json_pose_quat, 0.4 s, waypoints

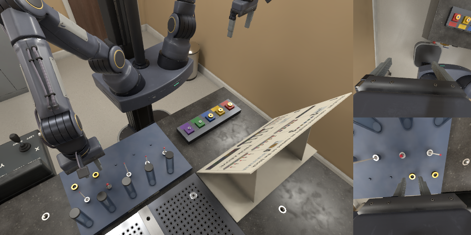R 365 -469 59, 0 0 -100, -12 -99 0, 33. L 311 300 240, 0 0 -100, 0 -100 0, 110. Base. Camera 762 -464 664, -48 43 -77, 67 74 0
{"right": {"position": [0.365, -0.469, 0.059], "rotation": [0.001, -0.998, 0.060, 0.001], "gripper": 0.033}, "left": {"position": [0.311, 0.300, 0.240], "rotation": [0.000, -1.000, 0.000, 0.001], "gripper": 0.110}, "base": [0.000, 0.000, 0.000]}

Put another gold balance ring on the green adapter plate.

{"right": {"position": [0.365, -0.469, 0.033], "rotation": [-0.001, -0.998, 0.060, 0.001]}, "left": {"position": [0.311, 0.300, 0.239]}}
